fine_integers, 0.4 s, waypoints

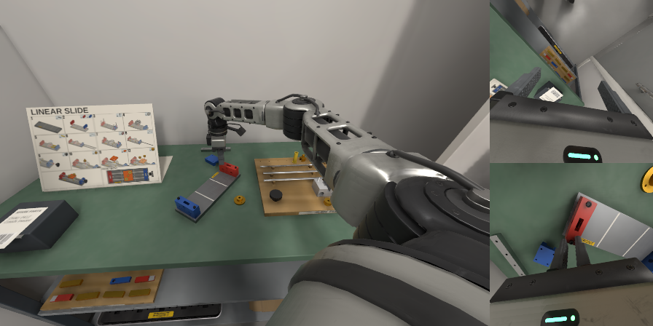R 566 -360 64, 0 0 -100, -79 62 0, 15. L 420 262 301, 0 0 -100, 0 100 0, 110. Base. Head -43 36. Camera 104 -60 443, 59 -55 -59, -68 -73 0
56573,-35979,6359,13706,-28257,1,1517,42009,26166,30112,-21,31412,1,11000,0,0,0,-7494,6278

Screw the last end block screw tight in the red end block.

56572,-35978,6359,24586,-19547,-1,1517,42013,26168,30109,-21,31412,1,11000,-10,-5,-3,-7490,6278
